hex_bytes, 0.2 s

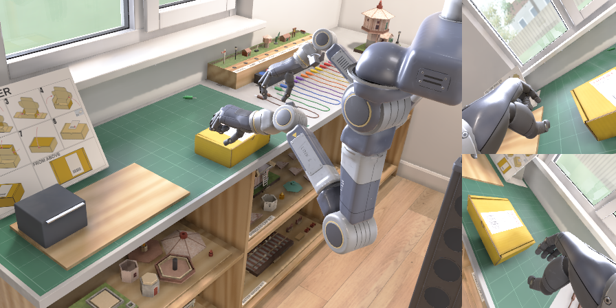R 184 677 1551, -10 99 1, -99 -10 9, 46, tips 14 16 124, 22 77 126, 3 77 126, -13 77 122, -28 79 110. L 12 672 1262, -45 84 30, 74 54 -42, 24, tips 15 -20 125, 15 -74 125, 6 -44 75, -10 -40 66, -21 -39 60. Base. Camera 1572, 3 50 86, 100 -6 0

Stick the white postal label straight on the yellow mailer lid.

6E37837C37F97DC89373F8017E18077F98278008018278018008278008008117FA7446EF7F27857D5829B1E7FE8228007FF7ED800800800800800800800800800800800800800
